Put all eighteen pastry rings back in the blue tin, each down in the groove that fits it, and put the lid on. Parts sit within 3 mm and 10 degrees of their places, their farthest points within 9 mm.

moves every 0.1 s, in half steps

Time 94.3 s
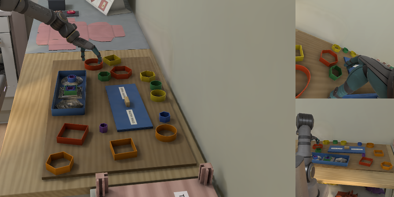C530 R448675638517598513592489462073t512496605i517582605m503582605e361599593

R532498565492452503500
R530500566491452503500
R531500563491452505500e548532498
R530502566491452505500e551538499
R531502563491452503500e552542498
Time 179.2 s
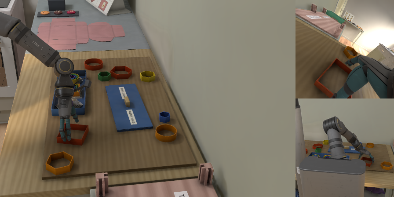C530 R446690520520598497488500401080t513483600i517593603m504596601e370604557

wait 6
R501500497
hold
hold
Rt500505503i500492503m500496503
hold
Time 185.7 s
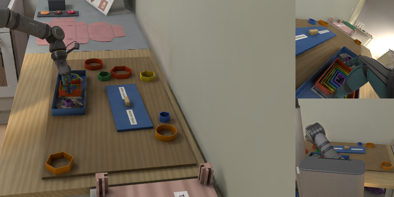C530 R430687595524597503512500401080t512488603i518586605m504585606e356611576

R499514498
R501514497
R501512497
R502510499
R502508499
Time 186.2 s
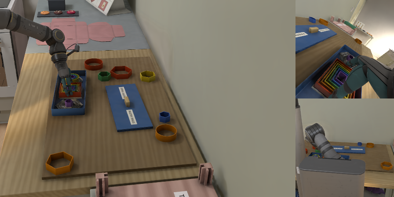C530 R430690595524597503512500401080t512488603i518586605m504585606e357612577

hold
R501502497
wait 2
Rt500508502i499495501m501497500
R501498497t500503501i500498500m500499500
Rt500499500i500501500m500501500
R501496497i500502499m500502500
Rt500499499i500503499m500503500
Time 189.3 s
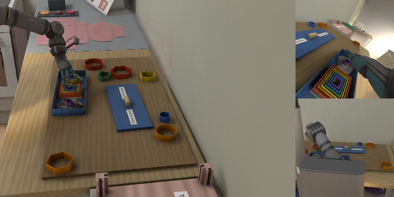C530 R430681595524597503512500401024t549586563i522619583m503627588e356609574

Ri497488511
Ri497481512
Ri499480511
Ri499479509
Ri500478506
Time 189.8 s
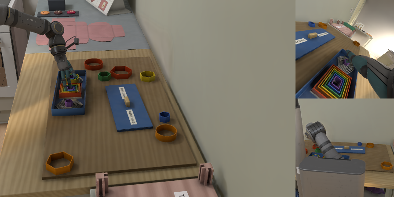C530 R430681595524597503512500401006t548586563i519596600m504615597e356609574

Ri499478504
Ri499479502
Ri499483501
hold
hold
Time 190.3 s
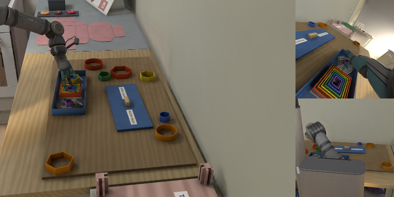C530 R430681595524597503512500401000t549586563i518564605m504615597e356609574

R513498493
R525498487
R548498474498496501500
R569498463496490501500
R593496450491482503500
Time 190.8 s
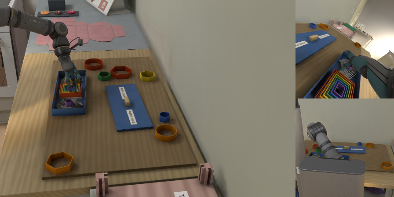C530 R436681592524597502514499401000t548586563i518562605m504615597e359610574

R609492442487474507500
R618490437486466507500
R618488437483460506500
R610488440484456503500
R605490444484454503500
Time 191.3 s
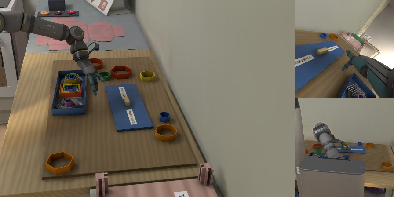C530 R459679580519598497537490407000t548586563i518562605m504615597e370615572

R598490448486452503500
R595492451487452500500
R590492453489452498500
R586492455490452495500
R581494454489452493500
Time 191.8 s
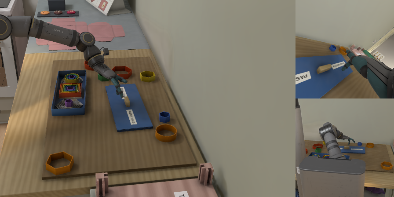C530 R478678570520598494565482426000t548586563i518562605m504615597e378617567

R580496457490452491500
R576498458490454491500
R574500459492454488500
R571502460493454486500
R569502463494454483500
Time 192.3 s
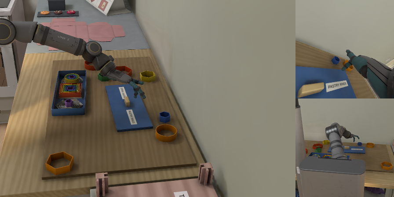C530 R494678561528596495584473452000t548586563i518562605m504615597e384618560

R568504463494454483500
R566506464493454481500
R563512463493456479500
R559514464492458477500
R553516469495462479500
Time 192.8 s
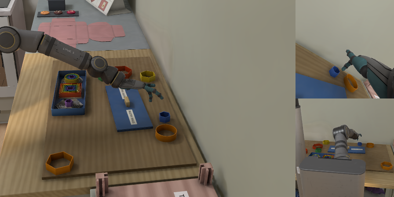C530 R508679554541591500590460482000t548586563i518562605m504615597e391622552

R544520474495468480500
R531522480497476484500
R521522488498484488500
R511516494
hold
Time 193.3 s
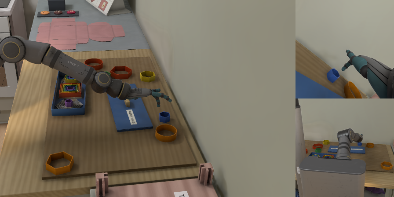C530 R515683550550587505587450498000t548586563i518562605m504615597e396628547

hold
hold
hold
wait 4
R506508500
R515518501
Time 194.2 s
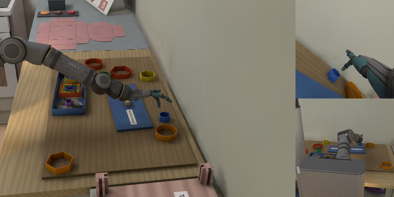C530 R516684550550586506587450499000t548586563i518562605m504615597e396629547

R526530501
R530536500
R525538500
R515536499
R504532499
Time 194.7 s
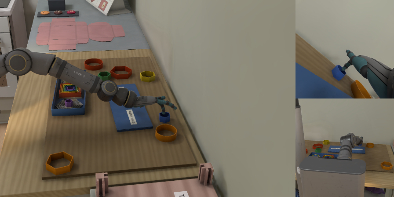C530 R520692551550586506587450499000t548586563i518562605m504615597e400638545

R494530500500498500500
R480522503
R467512503
R456500503
R454496502
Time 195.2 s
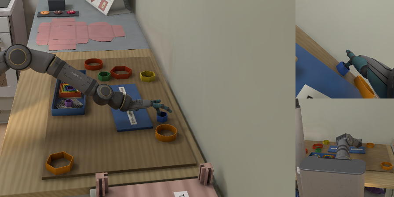C530 R515695551550587506587450499000t548586563i518562605m504615597e398637551

R464498500
R477498500
R491490499
R500478500
R502462499
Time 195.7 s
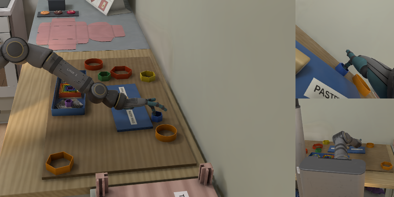C530 R511693552550586506587450499000t548586563i518562605m504615597e395632554

R501448497
R500434500
R499428498
R499436498
R499450498
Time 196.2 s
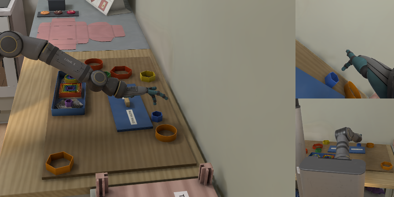C530 R511681551550587506587450499000t549586563i518562605m504615597e393624550

R500470500
hold
hold
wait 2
Rt511492504i500507500
Rt523466517i500524497m500499499
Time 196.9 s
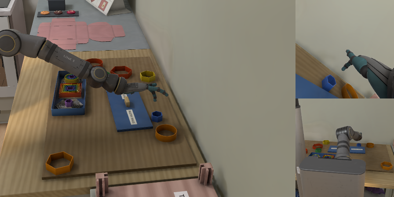C530 R511678552550587506587450499000t550585563i518563605m504615597e393622548

Rt515436530i500538490m500500496
Rt485413531i500537487m500498494
Rt447410514i500527486m500500494
Rt450437500i500514491m500498497
Rt465464491
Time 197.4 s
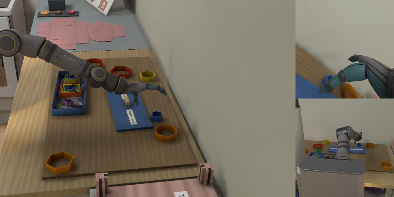C530 R511678552550587506587450499080t528483598i518608591m504612591e393622548

Rt485486491
R501500497t496505504i500498502m500496503
R501500496502504499500t497527513i500492507m500490507
R502500493506506500500t498515509i500489509m500487509
R502502493511512502500t499505503i500488509m500487509
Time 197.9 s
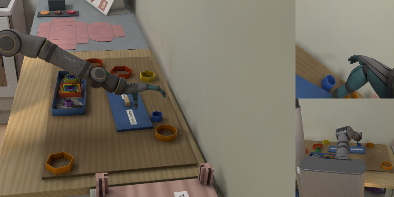C530 R512678551550586506587450498080t513487602i518604595m504603597e393623549

R503502490518516504500i500487509m500488508
R503502490526524508500t500498499i500486507m500488506
R503500490531528508500t500506502i500486505m500487503
R503500490533530509500t500512504i500488503m500487501
R501500491532530508500t500506503i500491501m500488500
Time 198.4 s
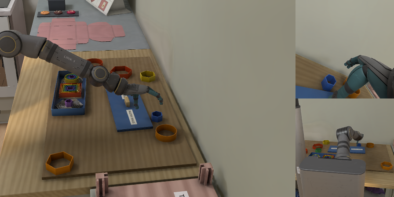C530 R512679550547587513587456476080t513489602i518584605m504584605e393623548

R501502491532532508500t500507502i500490500m500488500
R501500491534532507500t500507501i500489500m500489500
R502500493535532509500t500507500i500496500m500495500
R504500492535530509500t500510500i500495500m500496500
R504502492535530509500t500511500i500497500m500498500e509508488
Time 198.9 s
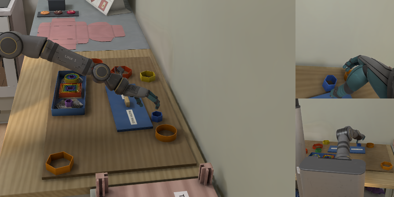C530 R512679549547585524580471448060t513500604i518573605m504572605e394624548

R501504491533532509500t500510501i500492500m500495500
R501504491533532509500t500501500i500499500m500499500
R500504494532530508500t500503500
R502506493530528506500t500514498i500492499m500496499
R500506494527524505500t500500499i500501500m500501500
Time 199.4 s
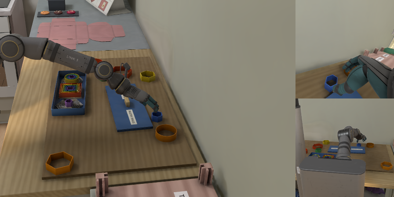C530 R513680548548581534567490427046t513510605i518568605m504569605e395626547

R501506496521518505500t500499500m500501500
R501508496514512504500
Ri500502500
R500502500503504501500
R500500500
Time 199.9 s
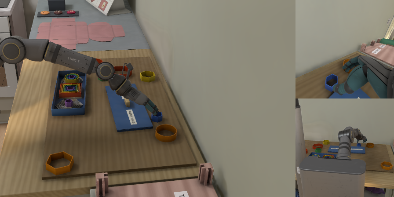C530 R513681547549579537561500420048t513509605i518569605m504569605e396628546

hold
hold
hold
R505506502
R511516507
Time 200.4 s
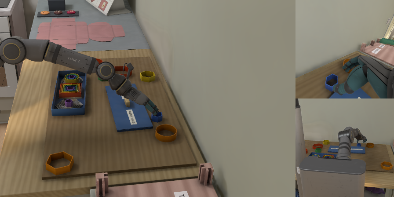C530 R513682547549579537560500420048t513509605i518569605m504569605e396628546

R517530513
R523538517
R526538518
R522534515
R519528512
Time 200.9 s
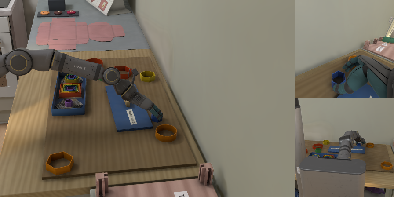C530 R518689551549579537560500420048t513509605i518569605m504569605e400638546

R514522510
R509514507
R503508503
hold
hold
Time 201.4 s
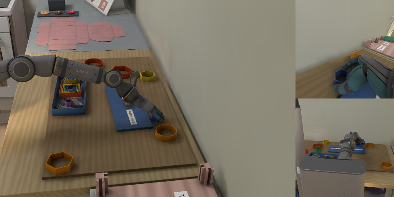C530 R519691552549579537560500420048t513509605i518569605m504569605e402644546

hold
Rt500503500i500497500m500497500
Rt500505500i500495500m500495500
Rt500505500
Rt500505500i500495500m500495500
Rt500504500i500495500m500495500
Rt500504500i500495500
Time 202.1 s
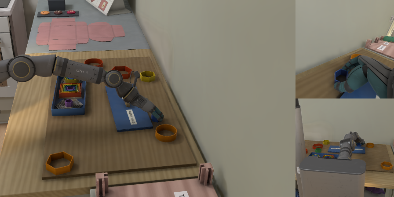C530 R519691552549579537560500420037t513514605i518563605m504563605e402644546

Rt500501500i500499500m499500500
Rt500505499i500498499
Rt500510498i500495499m500499499
Rt501512498i500493499m500497499
R500496500
R500486500i500492498m500495499
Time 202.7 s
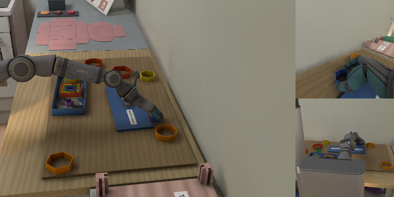C530 R519691552549579537560500420035t513516604i518562605m503563605e402644546

R500474500
R497458499
R490446501t500511498
R462442507500506500500
R431448514500512500500
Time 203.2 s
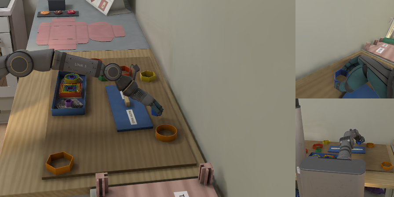C530 R518684552549579537560500420034t513515604i518562605m503562605e400638547

R397458522500518500500
R376466523500522500500
R364476525500524500500e393404574
R360482524501524502500e389422569
R360488524501524502500e388440561
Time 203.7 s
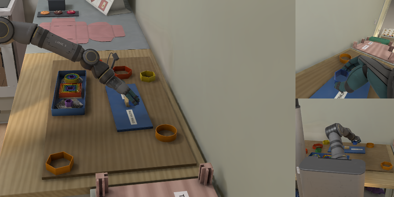C530 R494677557555578530548500412034t512515604i518562605m503562605e380615562

R361492526501526502500e387454557
R361496526498526501500e386464549
R361498526498526501500
R361502526498526501500
R361504528500526500500
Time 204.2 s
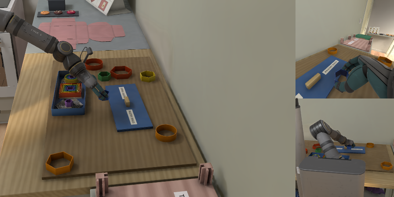C530 R466676563559579520532500405034t512515604i518562605m503562605e357607571

R363508527498524501500
R365512527498524501500
R377518525498522501500
R395522520500520500500
R425524516500514500500
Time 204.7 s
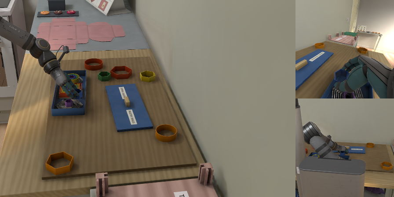C530 R439679568561578510517500401034t512515604i518562605m503562605e338605573

R452522509500510500500
R478516504
hold
hold
hold
hold
